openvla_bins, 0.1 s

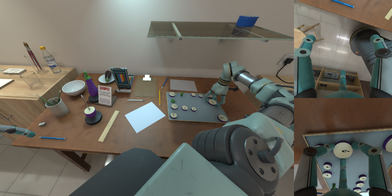R 449 22 745, 0 73 68, -61 54 -58, 50, tips 0 -33 147, 29 17 146, -28 16 146. L -452 158 325, 0 73 68, 75 -45 48, 142, tips 0 82 147, 71 -41 147, -71 -41 147. Base. Head -41 43. Camera 548, 0 -73 -68

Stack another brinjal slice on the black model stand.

128 124 124 128 128 128 63 128 128 128 128 128 128 128 128 128 128 128 128 128 128 128 255 128 128 128 128 128 128 128 128 128 128 128 128 128 128
